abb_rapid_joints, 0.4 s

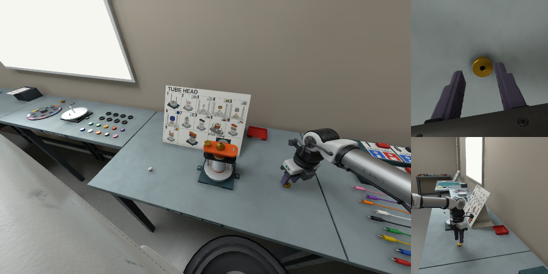R joints 75 109 -95 118 -76 77 -2, 654 -119 42, 0 0 -100, 68 -74 0, 38. Torso joints 595. Base. Camera 243 39 543, 65 35 -68, 47 -88 0
MoveAbsJ [74.8,108.7,-95.2,117.7,-75.5,77.3,-2.1], vmax, fine, tool0;
g_MoveTo 37.7;
Set_torso [595.0];
Set_base [0.0,0.0,0.0];

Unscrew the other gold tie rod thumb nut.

MoveAbsJ [71.6,109.0,-82.4,120.7,-70.3,87.1,33.0], vmax, fine, tool0;
Set_base [0.0,-0.1,0.0];
